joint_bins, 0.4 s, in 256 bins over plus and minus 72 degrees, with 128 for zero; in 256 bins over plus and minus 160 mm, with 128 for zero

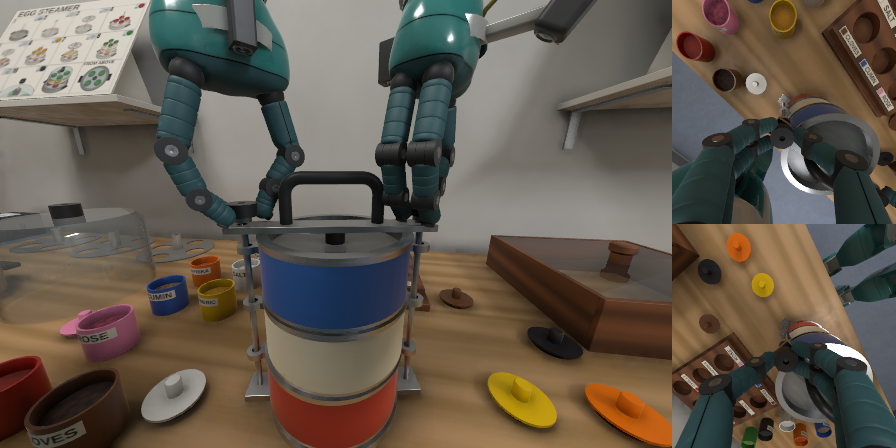R joints 102 42 -69 101 102 -95 -69, 407 -33 199, 0 -1 -100, -87 50 0, 16, tips 0 -16 145, 12 16 147, -12 16 146. L joints 94 57 -62 115 -77 98 36, 378 121 200, 0 1 -100, 71 -71 -1, 16, tips 0 17 146, 12 -15 146, -12 -17 147. Torso joints 484. Base. Head 9 14. Camera 201 14 230, 96 14 -25, 15 -99 0

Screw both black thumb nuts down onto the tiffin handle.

128 127 129 128 128 127 120 36 128 118 132 128 136 130 128 135 130 128 128 128 127 129 128 133 36 128 140 132 128 121 130 128 119 130 128 128 128 128 128 128
